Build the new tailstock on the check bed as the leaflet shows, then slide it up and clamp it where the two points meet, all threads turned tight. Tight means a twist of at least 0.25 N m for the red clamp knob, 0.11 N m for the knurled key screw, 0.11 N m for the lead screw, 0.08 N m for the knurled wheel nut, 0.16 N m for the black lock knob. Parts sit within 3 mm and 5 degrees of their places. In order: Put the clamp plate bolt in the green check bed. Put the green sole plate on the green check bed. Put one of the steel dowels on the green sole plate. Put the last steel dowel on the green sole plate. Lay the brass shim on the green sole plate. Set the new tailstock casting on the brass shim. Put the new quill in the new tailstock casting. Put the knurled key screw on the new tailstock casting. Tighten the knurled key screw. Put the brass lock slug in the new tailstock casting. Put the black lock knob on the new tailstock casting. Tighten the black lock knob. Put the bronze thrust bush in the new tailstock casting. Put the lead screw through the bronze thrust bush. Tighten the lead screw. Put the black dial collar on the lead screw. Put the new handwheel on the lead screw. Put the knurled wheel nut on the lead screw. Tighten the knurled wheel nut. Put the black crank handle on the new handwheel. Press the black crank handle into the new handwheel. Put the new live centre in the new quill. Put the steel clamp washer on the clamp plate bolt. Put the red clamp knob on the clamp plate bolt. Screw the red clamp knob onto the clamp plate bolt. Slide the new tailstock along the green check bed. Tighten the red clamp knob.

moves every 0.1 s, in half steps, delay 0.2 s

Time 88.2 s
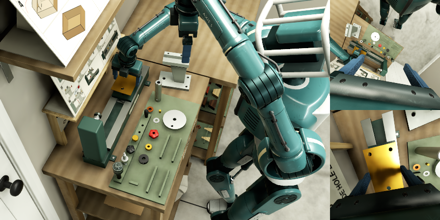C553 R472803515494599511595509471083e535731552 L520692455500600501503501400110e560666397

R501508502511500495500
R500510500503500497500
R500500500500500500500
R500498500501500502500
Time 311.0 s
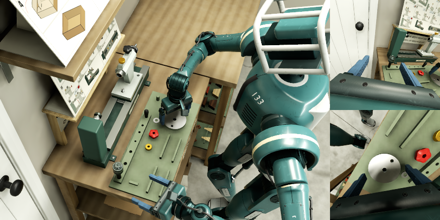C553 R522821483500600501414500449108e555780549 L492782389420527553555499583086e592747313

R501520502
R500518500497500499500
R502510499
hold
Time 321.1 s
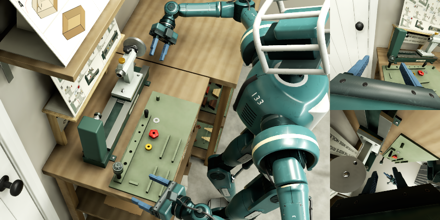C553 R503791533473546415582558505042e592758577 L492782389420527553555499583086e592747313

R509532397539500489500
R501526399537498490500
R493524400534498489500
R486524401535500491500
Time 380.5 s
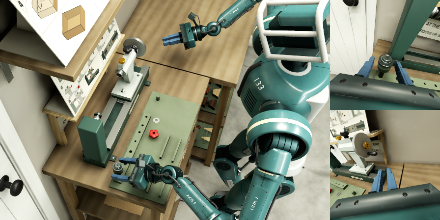C553 R509790561404527489489500599012e619733592 L468808420413538532534499594058e566782346

hold
L500500500500500500460
L500500500500500500460
L500500500500500500460
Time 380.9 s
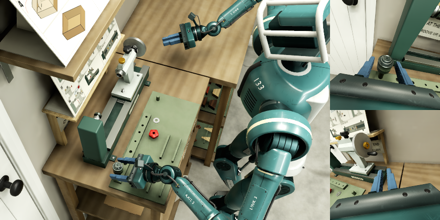C553 R509790561404527489489500599012e619733592 L467808421413538532534499594058e565782347

L500498500500500500460
L500500500500500500463
hold
hold
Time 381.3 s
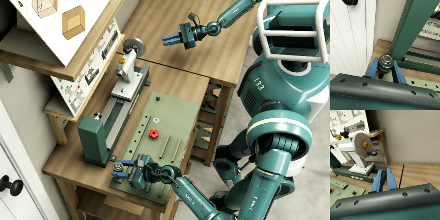C553 R509790561404527489489500599012e619733592 L467808421413538532534499594036e565782347

hold
L500488500
L500474500
L498458501502500499500
L500450509509500496500
L498440540534500489500
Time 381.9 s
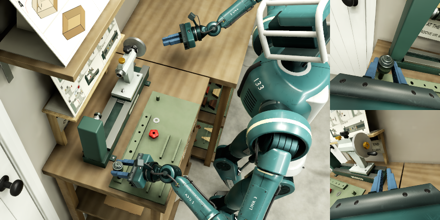C553 R509790561404527489489500599012e619733592 L467806421413538532534499594036e564781346

L497438571560498482500
L494446595569498478500
L493460602566500477500e476552570
L489468603565500480500
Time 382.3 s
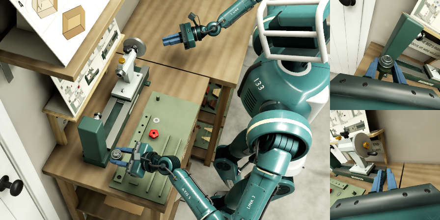C553 R509790561404527489489500599012e619733592 L467794429416537541532472591036e560780348

L487472604567500479500
L484470606568500476500
L480470603570500475500
L478470602573498476500e498544619
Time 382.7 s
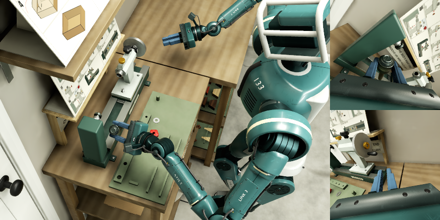C553 R509790561404527489489500599012e619733592 L464786452422526557522426564036e555792365

L475470597569498478500e504534621
L480476579554500483500e503520599
L487482554536500488500e502508569
L494490527519500494500e501504537
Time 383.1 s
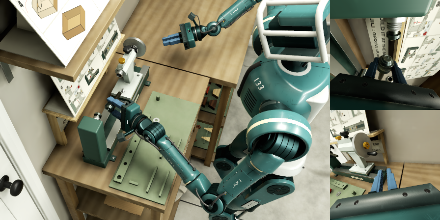C553 R509790561404527489489500599012e619733592 L459779474425507566505401516036e553800390

Le500500511
hold
hold
L501500502
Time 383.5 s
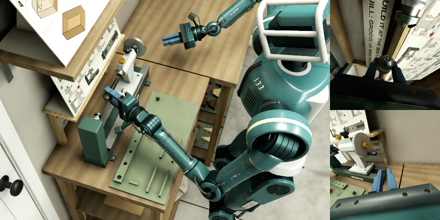C553 R509790561404527489489500599012e619733592 L457777482425500567499400499036e553801400

L502498505
L505496506501498502500
L506494508
L507494510
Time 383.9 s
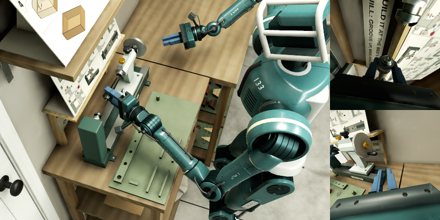C553 R509790561404527489489500599012e619733592 L457777482425500567499400500036e553801400

L504494509501498502500
L504496509
L504496509501500502500
L504498509
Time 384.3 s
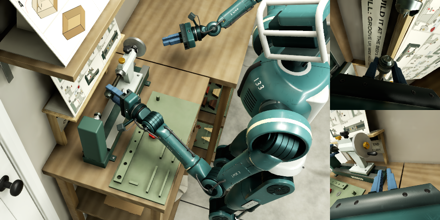C553 R509790561404527489489500599012e619733592 L459776484424499565500400499036e555802404

L505498511
L506498513
L505498511
L504500509
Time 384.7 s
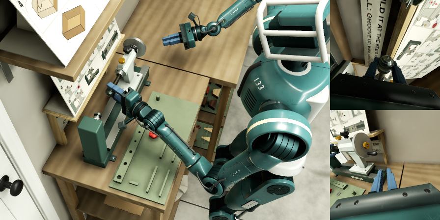C553 R509790561404527489489500599012e619733592 L459775487424499566501400499036e556803406

L505500511
L505500511
L505500511
L505500511
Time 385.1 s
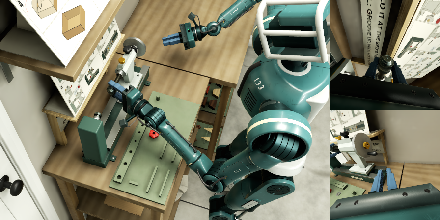C553 R509790561404527489489500599012e619733592 L460775489424498565501400499036e557803408

L505500511
L505500511
L505500511
L505500511
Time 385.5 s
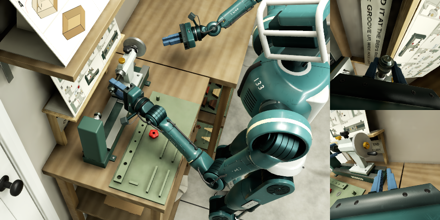C553 R509790561404527489489500599012e619733592 L461775491424498565501400498036e557803411

L505500511
L505500511
L505500511
L505502511
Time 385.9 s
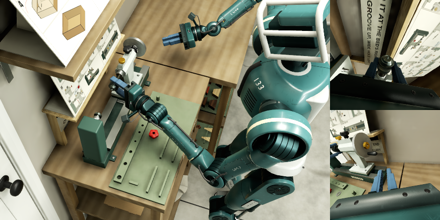C553 R509790561404527489489500599012e619733592 L462775494424498565501400498036e558803413

L505502511
L500500500500500500500
hold
hold
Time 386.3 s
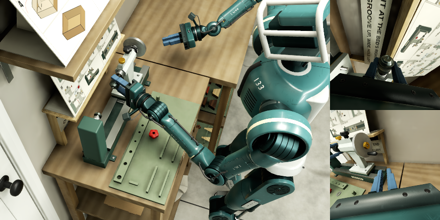C553 R509790561404527489489500599012e619733592 L462775496424498565501400498036e559803415

hold
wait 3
L503500501498502501500
L503500507
L505500511
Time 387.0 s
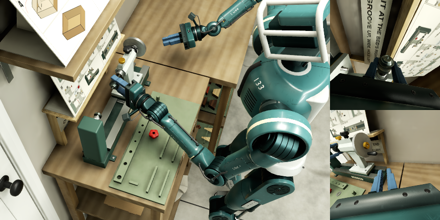C553 R509790561404527489489500599012e619733592 L462775495424498565501400498036e558803414

L506500513496500500500
L508500512
L507502510
L508502512
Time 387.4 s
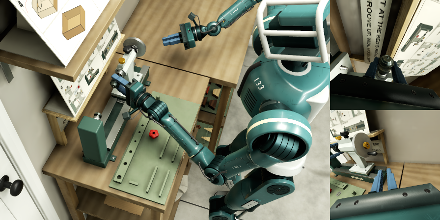C553 R509790561404527489489500599012e619733592 L463775497425499566501400499036e559803416

L508502514
L508502514
L507502510496502500500
L505502506
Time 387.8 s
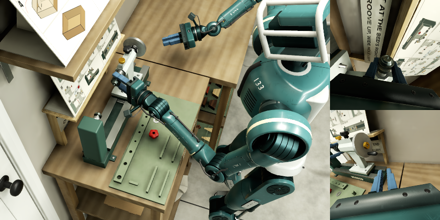C553 R509790561404527489489500599012e619733592 L463775499424499565501400499036e559802418

hold
hold
L503502501
L502502499497502499518
hold
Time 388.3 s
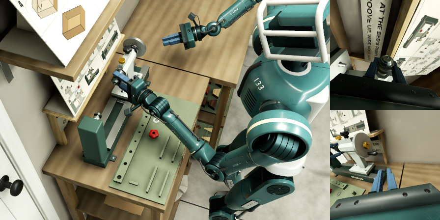C553 R509790561404527489489500599012e619733592 L464775500425499566500400499036e559802419

L499498498498500501500
hold
L501500497
L511500491
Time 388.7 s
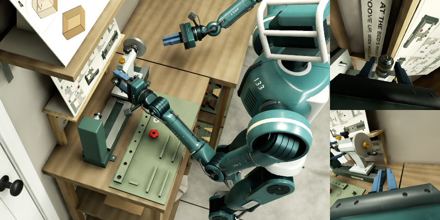C553 R509790561404527489489500599012e619733592 L464775500425500566500400500054e559802418

L520500482
L530500474
L539502469495502502486
L542508470474508510500
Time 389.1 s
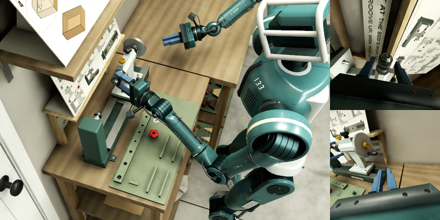C553 R509790561404527489488500599012e619733592 L467775497425500566500400500054e561804416

L543518474451516518500e473496416
L547532477437522521500e457484403
L551546482430526525500e453474405
L556562484426528526500e459468418
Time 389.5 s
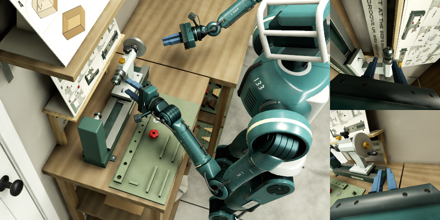C553 R509790561404527489488500599012e619733592 L477778491430511571510404525040e561805403

L558572483426526525500e466468434
L561582484426526525500e472474453
L561588486426526525500
L560592488426526525500
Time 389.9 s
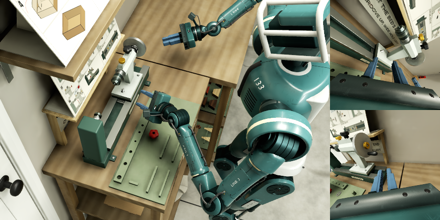C553 R509790561404527489488500599012e619734592 L490793487439538570536435567040e553799386

L557588490430526525500
L544570491443520519500
L530548493459514512500
L516526497478508505500
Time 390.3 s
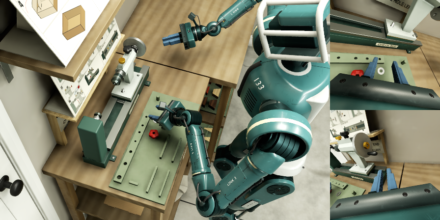C553 R509790561404527489489500599012e619733592 L503813484441560554559486580040e549796382

hold
hold
L500500500500500500500
hold
L498502501
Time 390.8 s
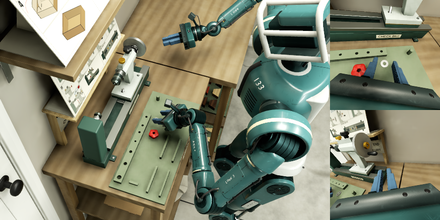C553 R509790561404527489489500599012e619733592 L506818483441565548563500577040e547795383

L496512506502500499500
L492522512504500500500e510510509
L490528513e511510510
L490526511
L494514507
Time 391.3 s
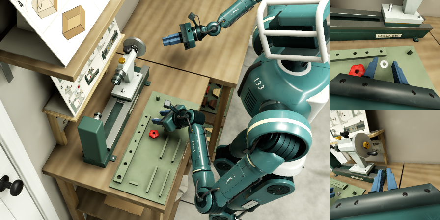C553 R509790561404527489489500599012e619733592 L505820485441564549563499578040e548796384

L498504501
hold
hold
L500502500
L500506500
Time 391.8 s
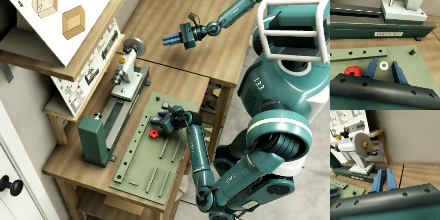C553 R509790561404527489489500599012e619733592 L503824486441564549563499578040e549797385

L502510499
L502508499499502498500
hold
L500504500
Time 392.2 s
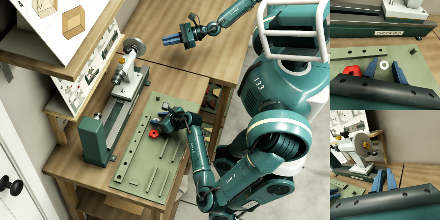C553 R509790561404527489489500599012e619733592 L504825486441564549563499577040e549797385

L500500500
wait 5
L500500500500500500480
hold
hold
hold
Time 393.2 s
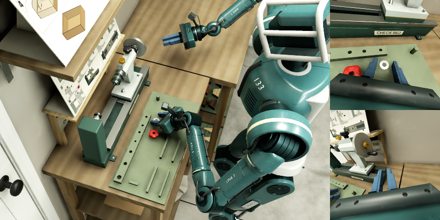C553 R509790561404527489489500599012e619733592 L504825486442564549564499577039e549797385

hold
hold
L500490500500500500494
L498476501
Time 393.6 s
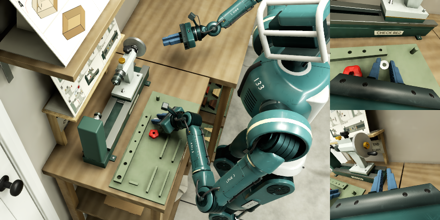C553 R509790561404527489489500599012e619733592 L504825486442564549564499577024e549797385

L493460503
L483450510
L463442521
L444440532
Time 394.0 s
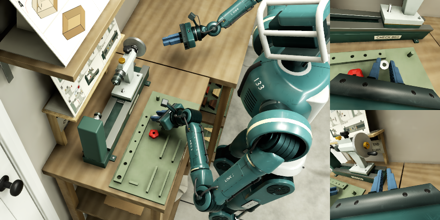C553 R509790561404527489489500599012e619733592 L503819487442564550564499577024e547796386

L434444538501502502500
L430450540
L427456542500502500500e463466549
L427462543500502500500e466466552
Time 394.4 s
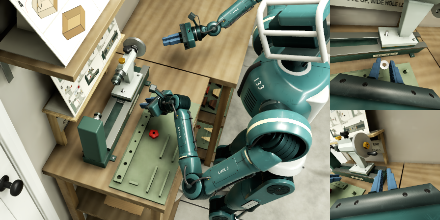C553 R509790561404527489489500599012e619733592 L490806494441564550564499577024e537790393

L441474535500502500500e474472540
L459484525
L479492512
hold
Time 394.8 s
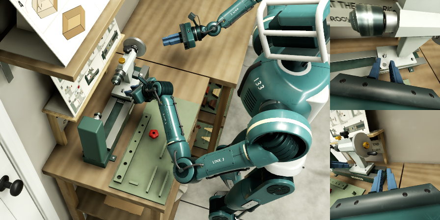C553 R509790561404527489489500599012e619733592 L475799502442564550565499576024e530782404

L500500500
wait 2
L500500500
L498500501
L494502505500502500500
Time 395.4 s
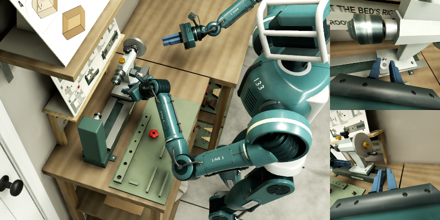C553 R509790561404527489489500599012e619733592 L474798503442564551565499576024e529781406

L493502508
L493502508
L493502508
L493502508
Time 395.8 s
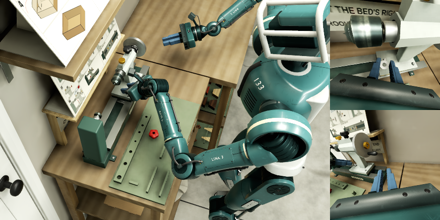C553 R509790561404527489489500599012e619733592 L473799504443564551566499575024e528780407

L493504508
L492502506
L492502506
L493502508
